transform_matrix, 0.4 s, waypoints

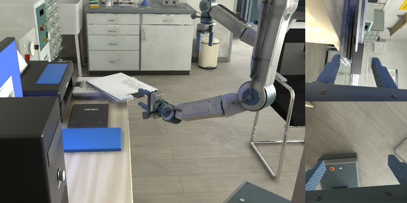R 599 -240 181, 0 0 -100, 0 -100 0, 110. L 593 271 43, 98 -20 0, 0 -1 100, 55. Camera -312 1298 630, 58 -71 -41, -77 -64 3
right matrix: 1.000 0.000 -0.001 0.599 0.000 -1.000 -0.001 -0.240 -0.001 0.001 -1.000 0.181; gripper: 0.110
left matrix: 0.205 0.001 0.979 0.593 0.979 -0.006 -0.205 0.271 0.006 1.000 -0.002 0.043; gripper: 0.055

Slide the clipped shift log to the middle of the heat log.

right matrix: 1.000 0.000 -0.001 0.599 0.000 -1.000 -0.002 -0.240 -0.001 0.002 -1.000 0.181
left matrix: 0.206 -0.017 0.978 0.609 0.979 -0.002 -0.206 0.268 0.006 1.000 0.017 0.014
